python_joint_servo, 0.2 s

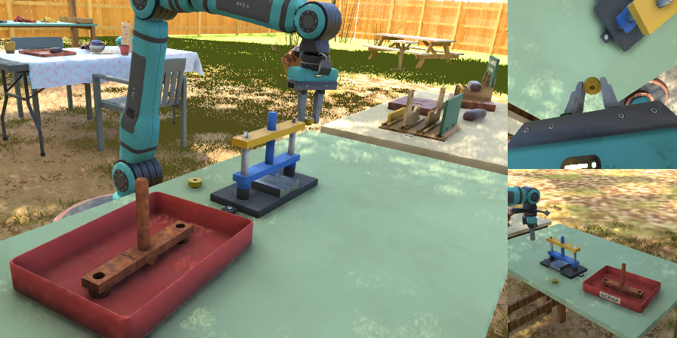R joints -12 6 92 0 82 -150, 703 140 123, 0 0 -100, -31 -95 0, 29. Base. Camera 1402 -653 372, -70 63 -35, 65 76 6
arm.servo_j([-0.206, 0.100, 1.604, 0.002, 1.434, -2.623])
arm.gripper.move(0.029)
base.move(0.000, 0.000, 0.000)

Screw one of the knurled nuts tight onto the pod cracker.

arm.servo_j([-0.174, 0.111, 1.482, 0.001, 1.546, -2.638])
arm.gripper.move(0.000)
